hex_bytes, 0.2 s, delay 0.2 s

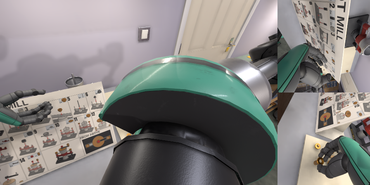R 22 518 373, -1 100 0, -99 -2 -12, 14, tips 14 30 125, 24 61 126, 6 57 125, -10 41 59, -22 41 53. L -301 282 303, 53 17 83, 4 -98 18, 30, tips 15 -24 124, 21 -69 126, 4 -69 125, -12 -70 122, -28 -72 109. Base. Head -73 38. Camera 565, 3 62 78, 100 -4 0

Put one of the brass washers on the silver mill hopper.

74F89F6D57E27FA894FFB800800800800800800800800800800800800800800800800800800800800800B05800800800800800800800800800800800800800800800800800800800800
